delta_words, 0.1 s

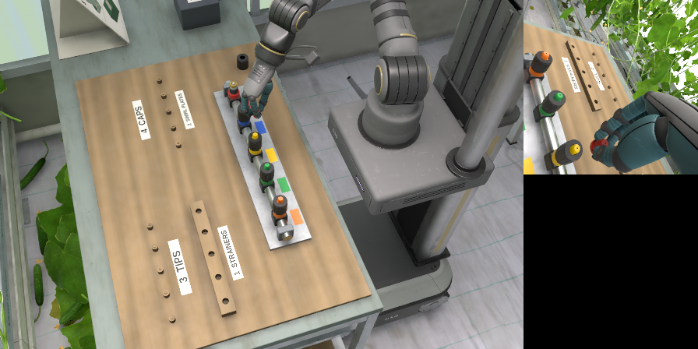R -9 953 821, 0 100 -1, -67 -1 -74, 5, tips 12 28 104, 20 44 106, 5 46 105. Base. Camera 1135, 0 82 57, 100 0 0

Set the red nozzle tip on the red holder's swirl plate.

R left 24 down 10 away 66 tipaway 0 close 5t501509497i499495498m500496498 B500500500
